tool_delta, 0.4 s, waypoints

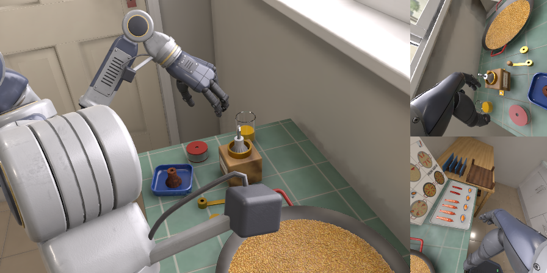R -26 353 95, 25 95 19, 1 19 -98, 96, tips 15 -12 123, 21 106 124, 4 106 125, -13 107 122, -28 104 102. L -38 458 758, 20 94 27, -84 2 54, 68, tips 14 -5 124, 24 -88 126, 6 -88 126, -10 -40 66, -21 -39 60. Base. Camera 633, -5 58 81, 100 8 0

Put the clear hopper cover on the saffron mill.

R500500500500500500500 L521545569494502490500t500500500i500500500m500500500r500500500l500500500 B500500500
